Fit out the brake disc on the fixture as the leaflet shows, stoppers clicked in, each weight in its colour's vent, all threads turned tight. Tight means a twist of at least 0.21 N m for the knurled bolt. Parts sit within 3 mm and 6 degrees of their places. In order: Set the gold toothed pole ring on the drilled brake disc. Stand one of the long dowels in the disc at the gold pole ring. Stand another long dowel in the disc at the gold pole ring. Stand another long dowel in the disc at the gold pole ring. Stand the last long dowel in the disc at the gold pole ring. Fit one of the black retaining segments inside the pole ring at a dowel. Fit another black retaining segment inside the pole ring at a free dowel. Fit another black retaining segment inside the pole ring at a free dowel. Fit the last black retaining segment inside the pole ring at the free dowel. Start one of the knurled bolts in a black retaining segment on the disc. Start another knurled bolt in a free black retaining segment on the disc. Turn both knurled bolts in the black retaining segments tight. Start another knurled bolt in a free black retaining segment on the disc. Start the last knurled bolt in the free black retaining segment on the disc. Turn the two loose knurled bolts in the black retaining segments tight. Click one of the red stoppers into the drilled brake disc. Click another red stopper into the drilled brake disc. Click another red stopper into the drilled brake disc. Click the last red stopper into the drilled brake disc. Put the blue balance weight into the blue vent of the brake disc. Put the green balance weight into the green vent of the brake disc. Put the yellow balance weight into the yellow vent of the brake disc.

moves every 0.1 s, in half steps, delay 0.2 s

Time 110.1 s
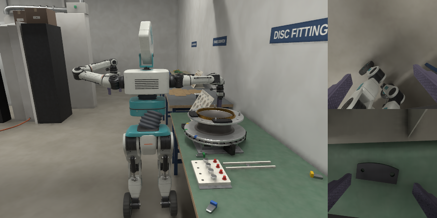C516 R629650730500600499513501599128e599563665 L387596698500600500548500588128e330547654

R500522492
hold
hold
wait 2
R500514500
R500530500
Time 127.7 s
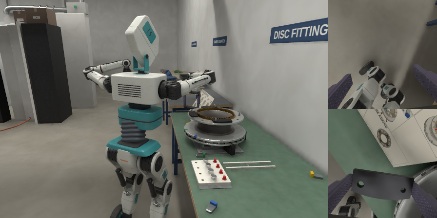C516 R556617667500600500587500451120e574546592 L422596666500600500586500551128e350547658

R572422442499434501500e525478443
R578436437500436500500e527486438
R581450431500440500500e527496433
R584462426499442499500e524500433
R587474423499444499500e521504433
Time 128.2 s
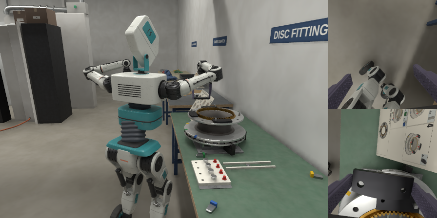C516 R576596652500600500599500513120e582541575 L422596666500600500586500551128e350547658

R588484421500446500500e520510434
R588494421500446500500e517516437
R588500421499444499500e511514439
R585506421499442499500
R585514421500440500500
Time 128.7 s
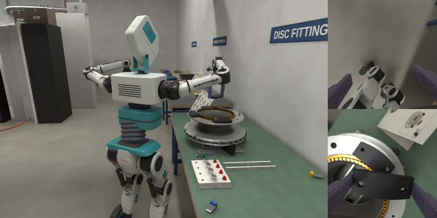C516 R598592632500600501582500558120e586543560 L422596666500600500586500551128e350547658

R585522424499436501500
R584528428499434499500
R577534435499434499500
R565534446499438499500
R548526463499450499500
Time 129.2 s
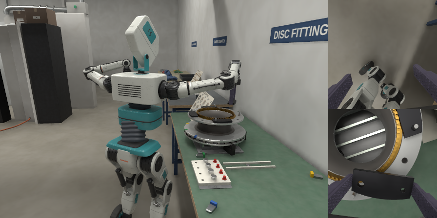C516 R624598609500600500528500596120e588550545 L422596666500600500586500551128e350547658

R529516478501466499500
R513506490500484500500
hold
R497496503
hold
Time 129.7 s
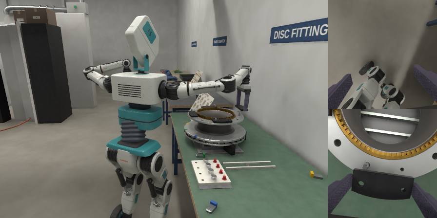C516 R634605601499600500495500600120e588552543 L422596666500600500586500551128e350547658

R497496500
R483496500
R467498501501498499500
R462500500
R467502501500500500500
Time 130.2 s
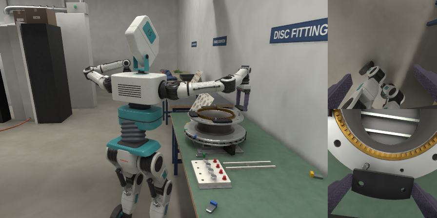C516 R631605601500600500495500600120e588553541 L422596666500600500586500551128e350547658

R480506500
R494510500
R500510500
R500512500
R499516499
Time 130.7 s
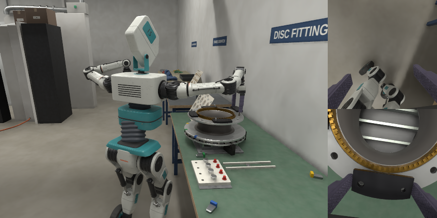C516 R626607601500600500495500600120e588554538 L422596666500600500586500551128e350547658

R499520499
R500520500
R499516499
R499508501
hold
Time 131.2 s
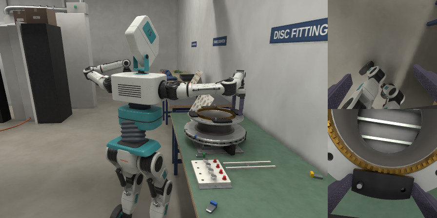C516 R626613601500600500495500600120e588556537 L422596666500600500586500551128e350547658

hold
R499502499499500499510
hold
hold
hold
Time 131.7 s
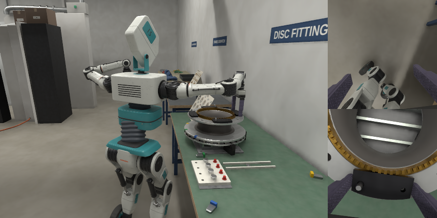C516 R626614601501600501495499600120e588556536 L422596666500600500586500551128e350547658

hold
hold
R500496500
R500474500e501488507
R496450501500504500500e498478504
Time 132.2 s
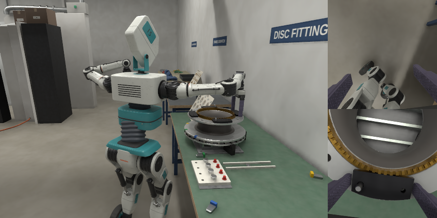C516 R626614601501600500495500600128e588556536 L422596666500600500586500551128e350547658

R472438505500524500500e499482501
R447438511500548500460
R433446531500564500460
R424458548500572503460
R417470549500574503460
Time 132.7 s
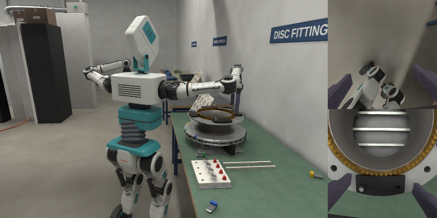C516 R618600603501600500520500598128e587551538 L422596666500600500586500551128e350547658

R417480540500568500460
R434486532500552500460
R457490524501534501460
R480496514501518501500
hold
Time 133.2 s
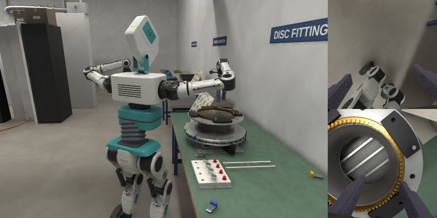C516 R597593614501600500572500570050e588548544 L422596666500600500586500551128e350547658

hold
R500500500
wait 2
B499500497
B493500488
B485500474
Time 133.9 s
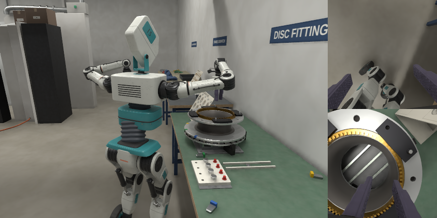C516 R596593616500600500575500566042e588548544 L422596666500600500586500551128e350547658

L500498497 B476501461
R500498494 B470502449
B465502440
R500500497 L501500499 B461502434
B458502430
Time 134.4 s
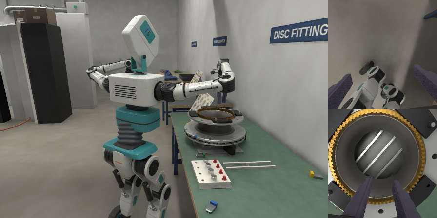C516 R595593585500600500584500555042e575548510 L431596660500600500592500538128e359547662

B457503428
B458503429
B461503433
B464502439
B469502448
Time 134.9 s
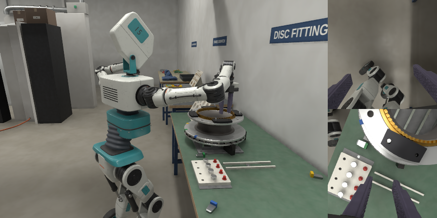C516 R582593525500600500595500530042e542548459 L444596642500600500599500512128e376547664

B476501458
R501500504 L500500503 B483500470
B491500484
R503500503 L500500503 B499500493
R501500504 B509500489
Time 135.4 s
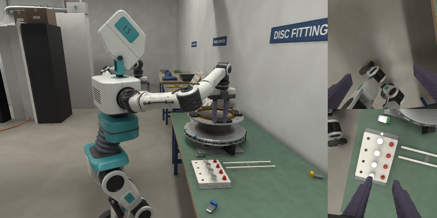C516 R566593494501600500599499515042e521548439 L449596631500600500600500496128e384547664

L501502501 B519500477
B528499463
R503502497 B535498451
B542498442
L501500499 B548497435
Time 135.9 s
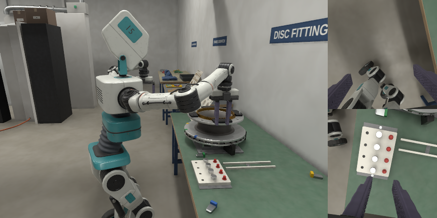C516 R569593486501600500600499507042e520548435 L462596632500600500599500488128e400547669

R500502500 B551496430
L504500499 B553496427
R500500497501502501500 B553497427
B551497431
B546497436
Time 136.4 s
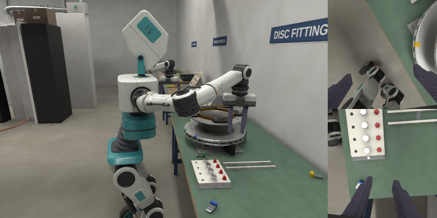C516 R578593459500600500598500481042e517548422 L512596628500600500593500463128e461547679

B540497444
B534498453
L496500501 B526499465
R500500503 B516500478
B506500491
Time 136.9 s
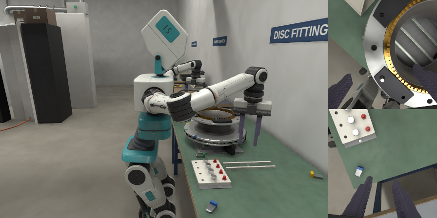C516 R580593431500600500590500457042e511548410 L557596611499600500581501442128e523547674

R499498501
R499498501500498500500
R501500501
L501500501
hold
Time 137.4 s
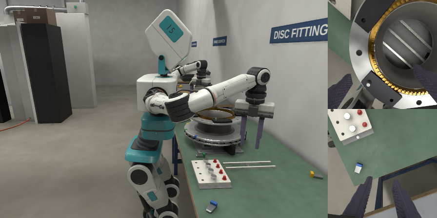C516 R579593429500600500589500455042e510548410 L561596609500600500580500439128e527547673

hold
hold
L498500477500492500460
L498498452500480500460
L498496425500472500460
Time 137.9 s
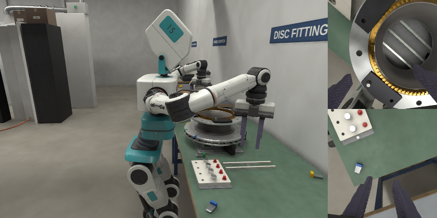C516 R579593429500600500589500455042e511548410 L561596607500600500581500442128e528547672

L497498404500468500460
L495498394500468500460e574444430
L494500390499468501467e568442418
L493504388497470500500e564450408
L494508387497472500500e560458401
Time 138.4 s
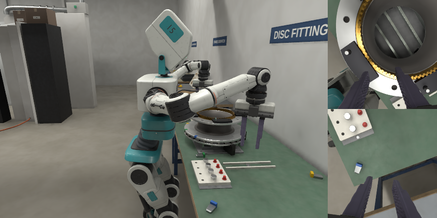C516 R580593429500600500589500455042e511548410 L560595581500600501595501468042e547533655

L493514388497472500500e553466397
L493524388497472500500e545474394
L494536392497474500500e539486393
L495548399499472499500e534496396
L495562408499470499500e528508402
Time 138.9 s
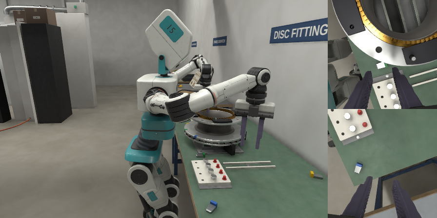C516 R579593429500600500589500455042e511548410 L558601551500600501600500494042e561524625

L496576418497470500500e525520410
L499586429497470500500e522528418
L500594442497468500500e517536425
L501602449499468499500e514544431
L501602455499468499500e513550435
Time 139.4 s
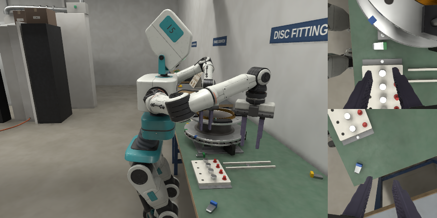C516 R580593429500600500589500455042e511548410 L557623529499600501597500524042e568530599

L502596462499470499500e510550444
L505588468497474497500e505546453
L505568476496480498500e502538465
L502544484497486500500
L502520493
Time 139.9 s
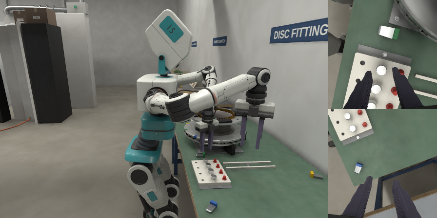C516 R580593429500600500589500455042e511548410 L557647519500600500588500548042e570543583

L503506497500498500500
hold
hold
hold
hold
L499500501
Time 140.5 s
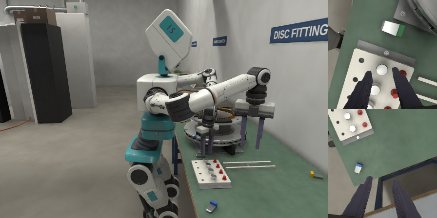C516 R580593429500600500589500455042e511548410 L558650518500600500586500551042e570545582

hold
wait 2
L500522500
L500544500
L500548500
L501540499
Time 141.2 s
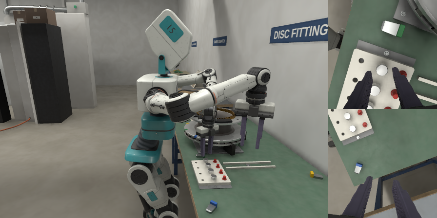C516 R579593429500600500589500455042e511548410 L557654518500600500586500551042e570548581

L500524500
hold
hold
L500498500499500499472
hold
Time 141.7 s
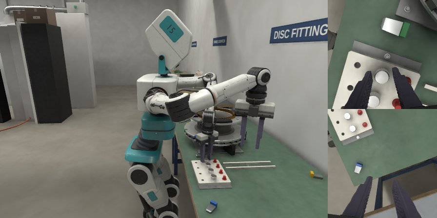C516 R580593429500600500589500455042e511548410 L558661518500600500586500551042e571552580

L500500500
hold
hold
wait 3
R494516514500484500500 L500478500
R488534528500468500500 L500452500500498500500e497466508
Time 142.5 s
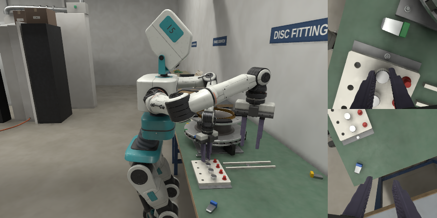C516 R580593429500600500589500455042e511548410 L558660518500600500586500551028e571551580

R482552542500452500500 L507430507500490500500e497454520
R477566555500438500500 L514418517501478501500e496446534
R476572562500430500500 L523408527501460501500
R474574563503428500500 L532402536500446500500
R472576563503428500500 L534400539500440500500
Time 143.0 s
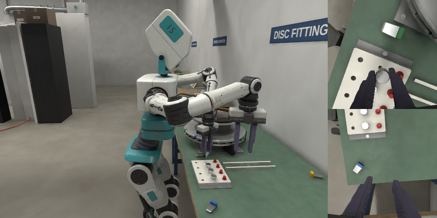C516 R576604438500600500599500490042e509551409 L559646520500600500581500558028e570542585

R474576563501428501500 L537400542501438501500e479440559
R474576563501428501500 L539402543501436501500e475442555
R473576564501428499500 L543404545501432501500e472448554
R473576564501428499500 L546410548501430501500e470454550
R474576563503428500500 L550418552500430500500e471462547
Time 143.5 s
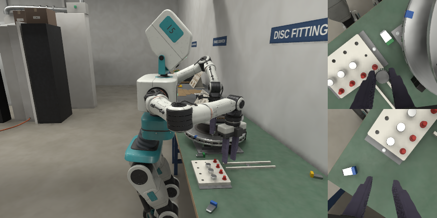C516 R568627458499600500578501563042e512558409 L570616532500600499530500595028e564522605

R476572559501432501500 L555430558501428499500e472468546
R478564552500438500500 L558440564501428501500e475476543
R483548541501454499500 L561452572500430500500e476482545
R488532528501470499500 L563464581501430499500e479488545
R494514514500484500500 L566472586501432499500e482496542
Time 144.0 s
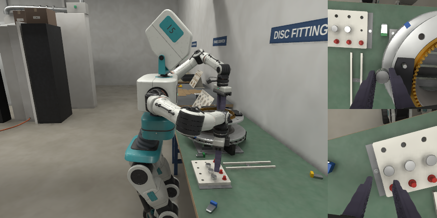C516 R561647474499600500524500597042e522563413 L585595549500600499461500592028e556514619

R498504504 L566480589500434500500e485500539
L567486591500436500500e496516542
L564492594501438499500e502524540
L564500596503440500500e505532540
L563502595501438499500e506532533
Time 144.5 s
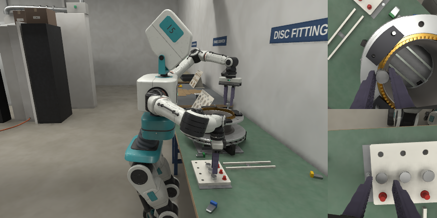C516 R560650476500600500514500599042e523564414 L603589573500600499413500550028e553516631

L563508595501438499500e508536531
L560512595501438499500e509534524
L553518590501438499500e507528519
L543520580501442499500e508532517
L531518559501456499500
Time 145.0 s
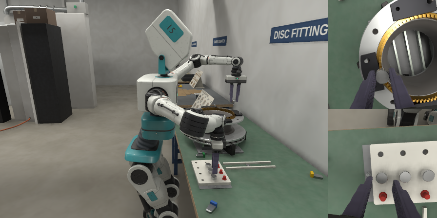C516 R560650476500600500514500599042e523564414 L620591600500600499400500491028e556526639

L520514536501470499500
L510506516501484499500
hold
L500500500
hold
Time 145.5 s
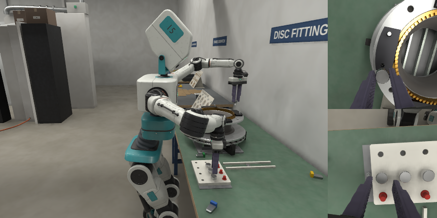C516 R560650476500600500515500599042e523564414 L626595612500600500408500460028e557530641

R500502500
R499514499
R499528496
R500534497e504504502
R500534500
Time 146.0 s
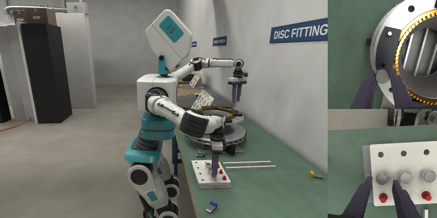C516 R560653476500600500515500599042e523565414 L626595612500600500408500461028e557530641

R500530500
R497526500
R500514500501500499500
R500504500
hold
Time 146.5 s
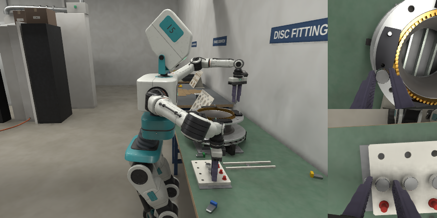C516 R560660476500600500515500599042e525567415 L626595612500600500408500461028e557529641

R500500500500500500472
hold
hold
hold
hold
hold
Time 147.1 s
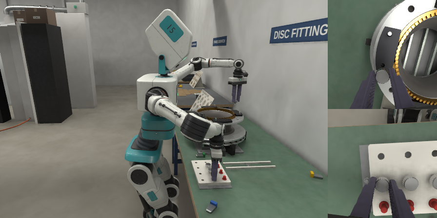C516 R560661476500600500515500599028e524567415 L626595612500600500408500461028e557529641

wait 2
R500476500 L494516506500488500500
R501450501 L491532511500474500500
R508434514500496500500 L491534514499472501500
R518426530500492500500 L491528511499478501500
R527424552499488501500 L494516506500488500500
R538426569499484501500 L499504501
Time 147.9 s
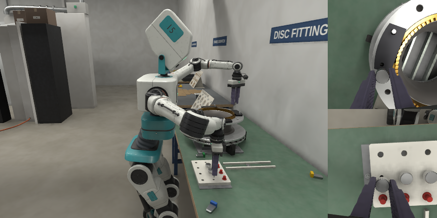C516 R561649478500600501513499599028e525562415 L625601614500600500416500446028e555532644

R545430579500482500500e572464555
R546432580500482500500e569462564 L500500500
R548434582500482500500e565464571
R547438585501484499500e556468571
R547440585501484499500
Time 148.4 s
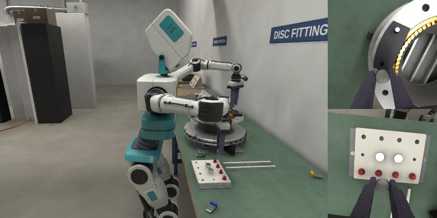C516 R572629498500600500497500600028e545553432 L624603615500600500418500443028e555532644

R549440586501484499500
R549440586501484499500
R549442586501484499500
R547442587501484499500
R546444589501482499500
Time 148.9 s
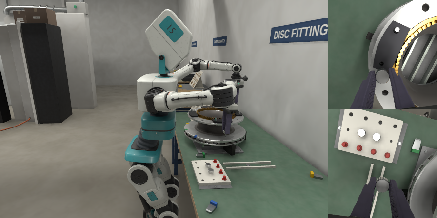C516 R586612522499600500481500598028e557546456 L624603615500600500418500443028e555532644

R546450592500478497500
R543458594500476497500
R537482594500474497500
R533506587500472497500
R525518564500478497500
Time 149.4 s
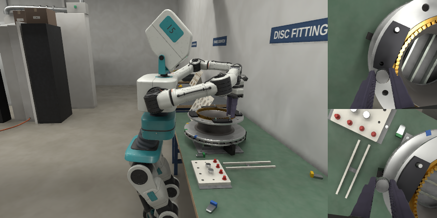C516 R598599548499600500461499592028e561542487 L624603615500600500418500443028e555532644

R516520540502486496500
R509512519
R504504504501498499500 L500498500500498500500
R501500499 L500500500
hold
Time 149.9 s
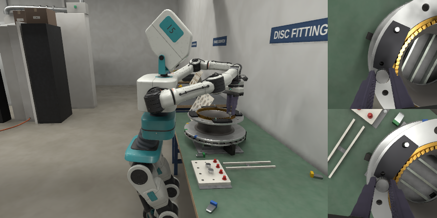C516 R602602561500600500448500585028e560544499 L624603615500600500418500443028e555532644

hold
hold
R496502496500486500500 L503500494500486500500
R490504493500472500500 L507502487500472500500
R487504493499468501500 L509504486500468500500
